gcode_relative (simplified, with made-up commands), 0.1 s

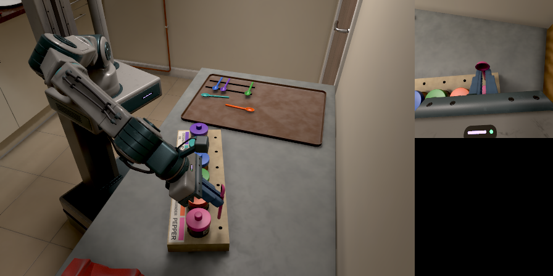R 773 -223 140, 52 41 -76, 62 -79 0, 6. Base. Camera 1032 -592 679, -47 61 -63, 80 60 -1

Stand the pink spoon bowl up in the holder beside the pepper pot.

G91 G1 X-0.2 Y-0.1 Z-2.3 A1.2 B-1.6 C0.0 S0.0
